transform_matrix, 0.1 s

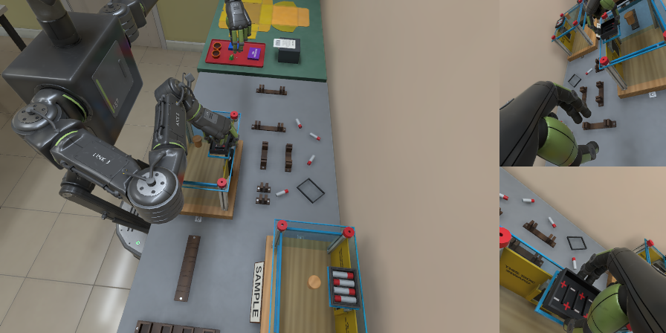R 394 -47 228, 5 0 -100, 100 -1 5, 53, tips 15 10 124, 24 78 125, 6 78 126, -11 43 56, -22 42 51. L 394 335 312, 3 -8 -100, -41 91 -8, 33, tips 15 -23 124, 24 -71 126, 6 -71 125, -10 -40 66, -21 -39 60. Base. Camera 519 -572 892, -3 55 -83, 100 10 3
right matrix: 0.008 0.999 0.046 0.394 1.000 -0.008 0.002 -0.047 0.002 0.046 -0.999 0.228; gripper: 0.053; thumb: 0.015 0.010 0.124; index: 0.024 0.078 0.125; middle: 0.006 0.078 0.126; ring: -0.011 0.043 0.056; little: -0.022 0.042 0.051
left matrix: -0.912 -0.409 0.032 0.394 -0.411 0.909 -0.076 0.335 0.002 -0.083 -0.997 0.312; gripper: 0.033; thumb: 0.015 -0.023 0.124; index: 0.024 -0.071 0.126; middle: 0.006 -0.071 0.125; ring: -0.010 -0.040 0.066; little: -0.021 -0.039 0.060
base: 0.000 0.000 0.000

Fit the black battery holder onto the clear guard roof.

right matrix: 0.008 0.997 0.074 0.394 1.000 -0.006 -0.027 -0.048 -0.026 0.074 -0.997 0.228; gripper: 0.038; thumb: 0.016 0.029 0.122; index: 0.022 0.069 0.124; middle: 0.006 0.070 0.124; ring: -0.011 0.044 0.056; little: -0.021 0.041 0.052
left matrix: -0.912 -0.410 0.032 0.394 -0.411 0.909 -0.076 0.335 0.002 -0.083 -0.997 0.312; gripper: 0.034; thumb: 0.016 -0.022 0.124
